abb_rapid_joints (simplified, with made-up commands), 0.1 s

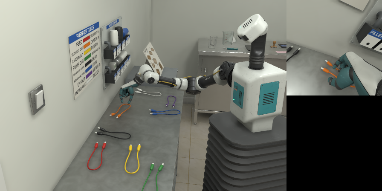R joints 19 55 99 42 -71 47, 530 -503 928, 17 22 -96, 83 -55 2, 16, tips 15 25 125, 15 69 126, 6 44 75, -10 40 66, -21 39 60. Torso joints 296. Base. Camera 819 1081 1668, -22 -89 -40, -97 24 0
MoveAbsJ [18.9,55.1,99.3,42.5,-71.3,47.0], v10, fine, tool0;
g_MoveTo 16.2;
Set_thumb [14.8,24.9,124.6];
Set_index [15.3,68.5,125.5];
Set_middle [6.2,43.6,74.6];
Set_ring [-9.7,40.0,65.9];
Set_little [-20.8,39.0,59.9];
Set_torso [295.6];
Set_base [0.0,0.0,0.0];

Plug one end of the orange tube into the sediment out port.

MoveAbsJ [22.7,49.4,91.0,38.6,-69.9,42.0], v400, fine, tool0;
g_MoveTo 15.8;
Set_thumb [15.3,25.4,124.3];
Set_index [15.6,68.7,125.7];
Set_middle [6.1,43.6,74.9];
Set_ring [-9.7,40.0,65.6];
Set_little [-20.6,39.0,60.0];
